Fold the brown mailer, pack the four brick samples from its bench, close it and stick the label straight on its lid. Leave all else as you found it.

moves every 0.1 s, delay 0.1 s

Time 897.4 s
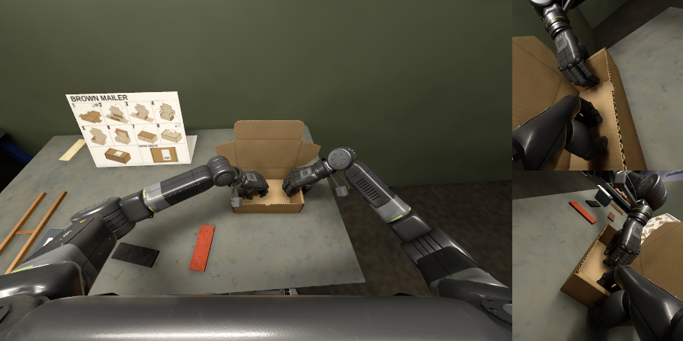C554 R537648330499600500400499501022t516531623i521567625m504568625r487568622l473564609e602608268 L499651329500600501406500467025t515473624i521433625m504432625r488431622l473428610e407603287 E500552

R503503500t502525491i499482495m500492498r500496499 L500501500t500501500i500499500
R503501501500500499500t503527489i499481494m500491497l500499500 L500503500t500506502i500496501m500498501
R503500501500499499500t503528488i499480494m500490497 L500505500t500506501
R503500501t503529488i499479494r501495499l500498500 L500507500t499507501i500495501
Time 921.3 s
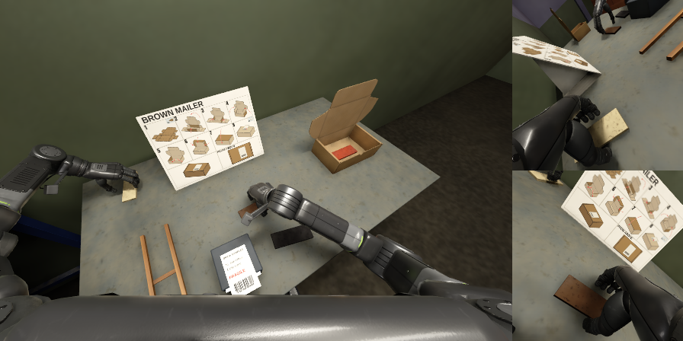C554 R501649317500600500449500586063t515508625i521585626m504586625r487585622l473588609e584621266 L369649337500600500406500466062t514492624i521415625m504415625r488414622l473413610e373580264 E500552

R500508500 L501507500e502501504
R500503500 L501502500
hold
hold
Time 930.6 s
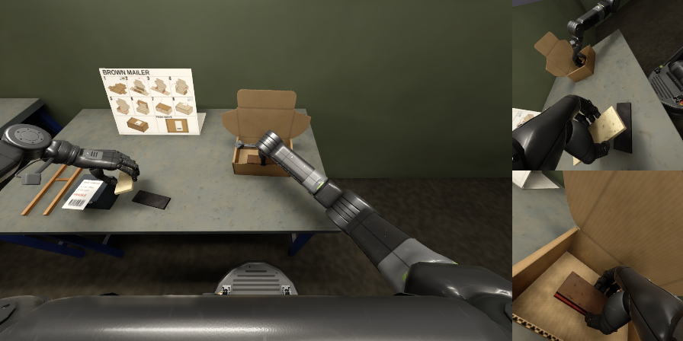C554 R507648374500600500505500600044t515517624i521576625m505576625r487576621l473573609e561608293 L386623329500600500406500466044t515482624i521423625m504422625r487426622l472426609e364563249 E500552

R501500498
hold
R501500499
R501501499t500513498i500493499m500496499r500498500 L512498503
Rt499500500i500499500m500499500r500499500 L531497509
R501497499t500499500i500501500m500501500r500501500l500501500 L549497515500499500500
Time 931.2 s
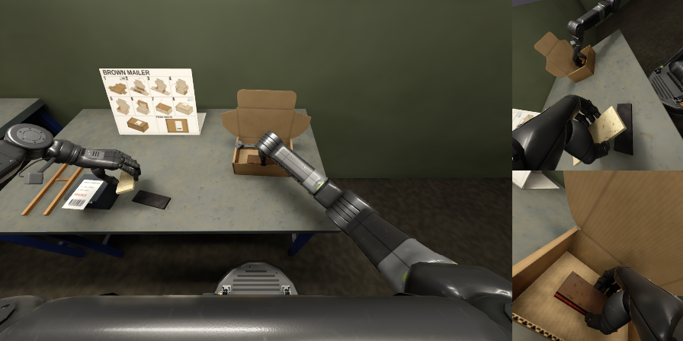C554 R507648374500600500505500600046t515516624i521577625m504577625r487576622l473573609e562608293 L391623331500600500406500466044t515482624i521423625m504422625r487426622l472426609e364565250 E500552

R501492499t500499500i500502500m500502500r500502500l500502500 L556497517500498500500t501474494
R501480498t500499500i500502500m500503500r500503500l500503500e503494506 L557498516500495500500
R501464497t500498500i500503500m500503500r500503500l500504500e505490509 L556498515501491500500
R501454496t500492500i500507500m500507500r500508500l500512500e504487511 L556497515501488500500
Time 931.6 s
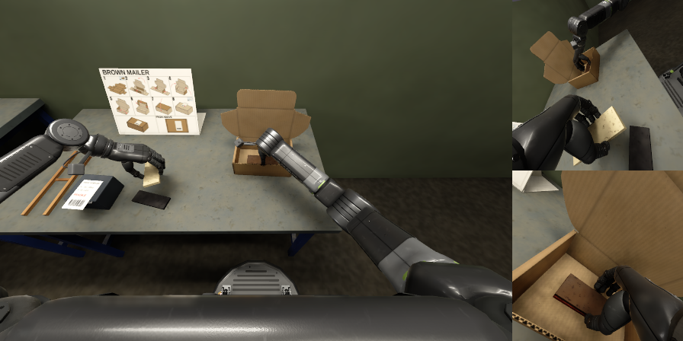C554 R507641373500600500505500600051t515514624i521579625m504580625r487579621l473576609e563606294 L412622337500600499408500460044t515482624i521423625m504422625r487427622l472426609e367570257 E500552

R501451495t500493500l500512500e502486511 L556496515501486500500
R499459486t500496500 L556496516501484500500
R497476467l500503500 L555496517501483500500
R495490451 L556496517500482500500
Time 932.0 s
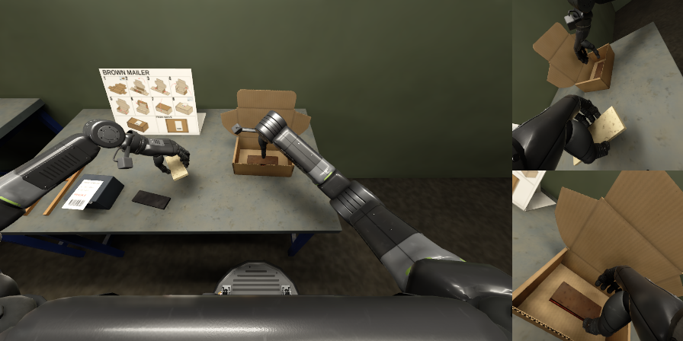C554 R506626368500600500505500600063t515508624i521585625m504586625r487586621l473588609e564603296 L433622344500600500418500442044t515482624i521423625m504422625r487427622l472426609e372576266 E500552

R494496444e509516484 L555496517500482500500
R494496444e513508490 L555496518501481500500
R494496444e512506492 L555497519501481500500
R494497444e506508490 L555498519501481500500
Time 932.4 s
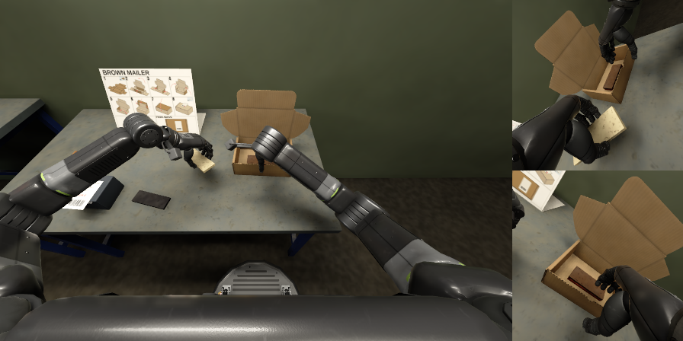C554 R504625347500600501505499600063t515508624i521585625m504586625r487586621l473588609e569608291 L454621351500600500435500424044t515482624i521423625m504422625r487427622l472426609e382582280 E500552

R493497443e499512487 L556499518500482500500
R493496445e495512488 L553499517501482500500
R493496448e494510491 L551500516501483500500
R492495450500500501500e507483517 L548500515501484500500
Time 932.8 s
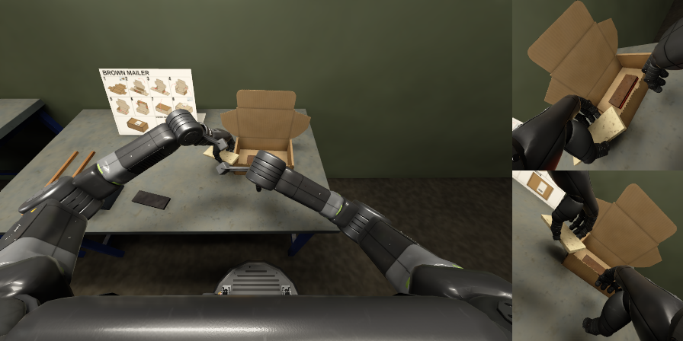C554 R501624326500600501506499600063t515508624i521585625m504586625r487586621l473588609e568612286 L474621358500600500454500411044t515482624i521423625m504422625r487427622l472426609e399588293 E500552

R492496453e517449543 L546500514500486500500
R496497456499500500500e514429554 L544501513500486500500
R499499467498501499500e503443539 L546502514501486500500
R500499482e498471519 L550503515501485500500
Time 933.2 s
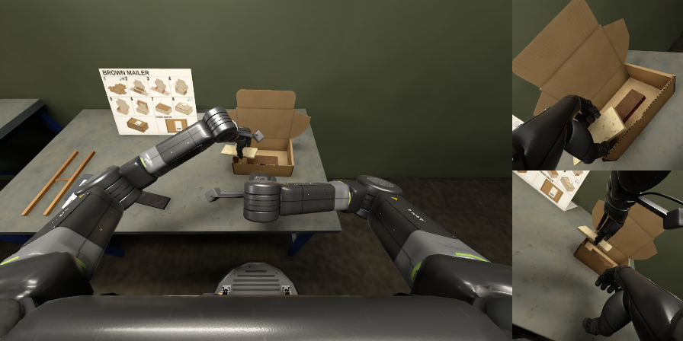C554 R498623310500600501506499600063t515508624i521585625m504586625r487586621l473588609e572593302 L491622364500600500472500404044t515482624i521423625m504422625r487427622l472426609e417590301 E500552

L554504515501484501500
L555505515501484501500
L542516514501487500500e553497507
L522534512e530505499
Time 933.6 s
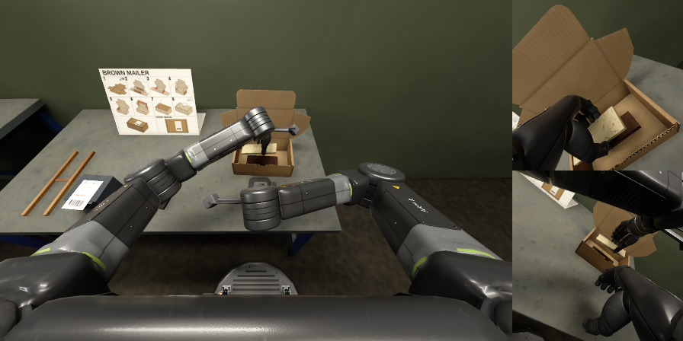C554 R498623309500600500506500600063t515508624i521585625m504586625r487586621l473588609e571590303 L511626370500600500492500400044t515482624i521423625m504422625r487427622l472426609e441589306 E500552

L504544509
L498542505500500500500
R499499499 L497531503
L499523500
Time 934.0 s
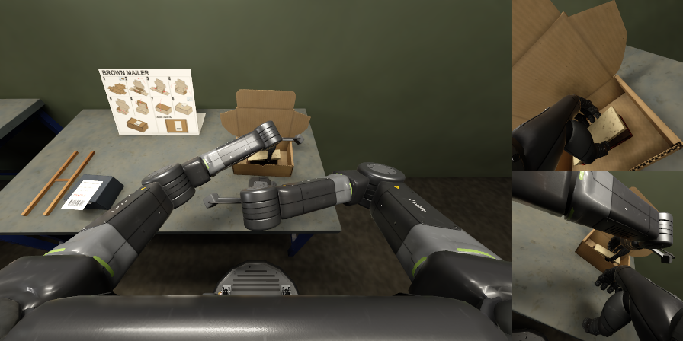C554 R498623309500600500506500600063t515508624i521585625m504586625r487586621l473588609e571590303 L513641373500600500494500400044t515482624i521423625m504422625r487427622l472426609e445594304 E500552

L500516499
L499511499t501474494i499515497r500500501
hold
L498506499
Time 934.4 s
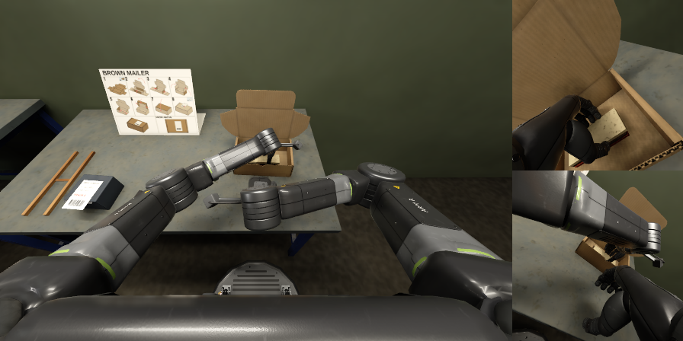C554 R498623309500600500506500600063t515508624i521585625m504586625r487586621l473588609e571590304 L513645374499600501494501400044t515482624i521423625m504423624r487427621l472426609e446595303 E500552

hold
hold
hold
hold
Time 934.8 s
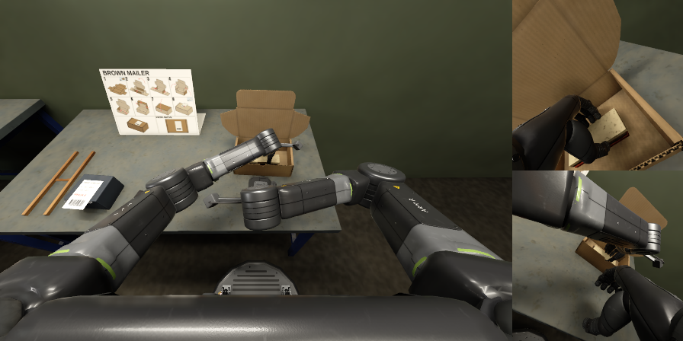C554 R498623309500600500506500600063t515508624i521585625m504586625r487586621l473588609e571590304 L513645374499600502494502400044t515482624i520423625m504424624r487427621l472426609e446595304 E500552

R499499500
hold
hold
R499499501
hold
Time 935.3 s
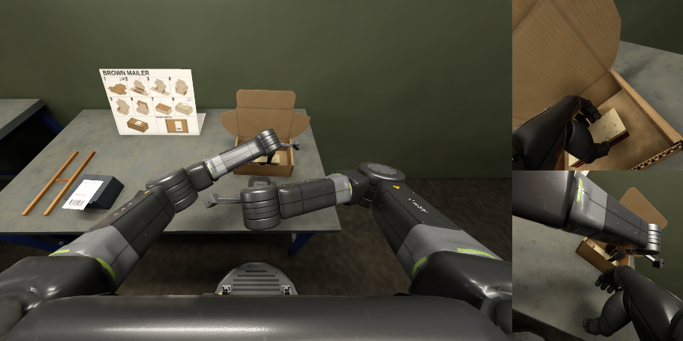C554 R498623309500600500506500600063t515508624i521585625m504586625r487586621l473588609e571590304 L513645374499600502494502400044t515482624i520423625m504424624r487427621l472426609e446595304 E500552

hold
Lt501482497i500510499m501505499
Lt500495500i500503500m500502500
Lt500501500i500499500m500499500r500499500l500499500
Li500498500m500498500r500498500l500498500
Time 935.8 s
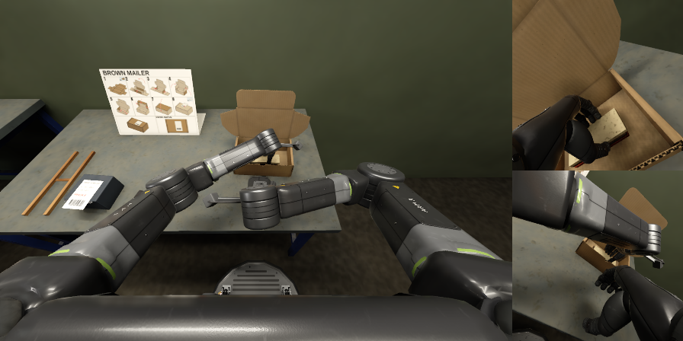C554 R498623309500600500506500600063t515508624i521585625m504586625r487586621l473588609e571590304 L513645374499600502494502400046t515484625i521423625m504423624r487427621l472426609e446595303 E500552

Lt500501500i500498500m500498500r500496500l500497500
Lt500501500i500497500m500497500r500495501l500497500
Lt500507499i500494500m500494500r500489501l500492500
Lt500508499i500493500m500493500r500487502l500489500
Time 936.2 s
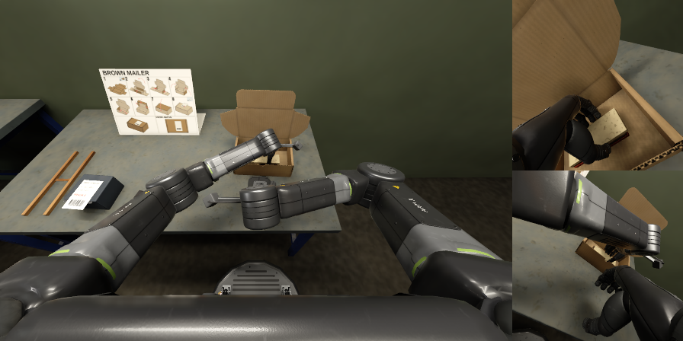C554 R498623309500600500506500600063t515508624i521585625m504586625r487586621l473588609e571590304 L513645374499600501494501400051t515486625i521420625m504420624r487427620l472422609e446595303 E500552

Lt500505500i500496500m500496501r500485501
Lm500498501r500494500
L499497498r500499500
L499492498r500503500
